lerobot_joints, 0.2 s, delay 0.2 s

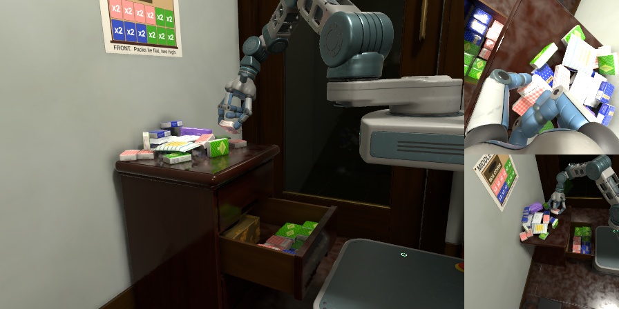R joints -35 76 46 82 -43 50 9, 618 -58 655, 21 39 -90, 95 -30 9, 58, tips 0 -38 158, -23 0 97, 0 39 158, 15 0 129. Torso joints 356. Base. Camera 45 853 793, 52 -83 -23, -85 -52 -4
{"j1.pos": -34.9, "j2.pos": 76.1, "j3.pos": 45.7, "j4.pos": 82.1, "j5.pos": -42.6, "j6.pos": 50.5, "j7.pos": 9.2, "grip.pos": 36, "thumb_x.pos": 0.0, "thumb_y.pos": -37.9, "thumb_z.pos": 157.6, "index_x.pos": -22.8, "index_y.pos": 0.0, "index_z.pos": 96.8, "middle_x.pos": 0.0, "middle_y.pos": 38.7, "middle_z.pos": 157.9, "ring_x.pos": 14.9, "ring_y.pos": 0.0, "ring_z.pos": 129.4, "t1.pos": 355.7, "forward.pos": 0.0, "left.pos": 0.0, "turn_left.pos": 0.0}

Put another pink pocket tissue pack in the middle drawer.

{"j1.pos": -38.4, "j2.pos": 80.3, "j3.pos": 44.8, "j4.pos": 83.3, "j5.pos": -42.0, "j6.pos": 50.8, "j7.pos": 7.2, "grip.pos": 34, "thumb_x.pos": 0.0, "thumb_y.pos": -36.7, "thumb_z.pos": 157.3, "index_x.pos": -23.6, "index_y.pos": 0.0, "index_z.pos": 98.1, "middle_x.pos": 0.0, "middle_y.pos": 36.7, "middle_z.pos": 157.5, "ring_x.pos": 17.4, "ring_y.pos": 0.0, "ring_z.pos": 126.8, "t1.pos": 354.3, "forward.pos": 0.0, "left.pos": 0.0, "turn_left.pos": 0.0}
